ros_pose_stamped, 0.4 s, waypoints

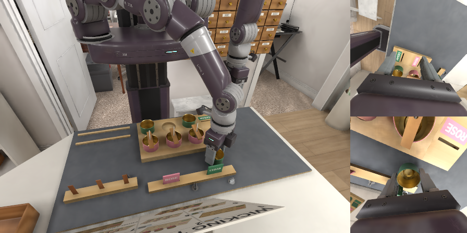R 449 154 43, 0 0 -100, -55 84 0, 55. L 270 270 154, -1 -1 -100, 99 15 -1, 64. Base. Camera 796 -77 513, -76 20 -62, 24 97 1
right_pose: {position: {x: 0.4491, y: 0.1539, z: 0.0429}, orientation: {x: -0.286, y: 0.958, z: 0.001, w: 0.001}}
right_gripper: {position: 0.0548}
left_pose: {position: {x: 0.2697, y: 0.2698, z: 0.1542}, orientation: {x: 0.650, y: 0.760, z: -0.004, w: 0.000}}
left_gripper: {position: 0.0645}
base: {forward: 0.0000, left: 0.0000, turn_left: 0.000}

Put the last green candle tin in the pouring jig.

right_pose: {position: {x: 0.4495, y: 0.1545, z: 0.0537}, orientation: {x: -0.286, y: 0.958, z: 0.001, w: 0.002}}
right_gripper: {position: 0.0448}
left_pose: {position: {x: 0.2696, y: 0.2698, z: 0.1543}, orientation: {x: 0.650, y: 0.760, z: -0.004, w: 0.000}}
base: {forward: 0.0001, left: 0.0001, turn_left: 0.000}
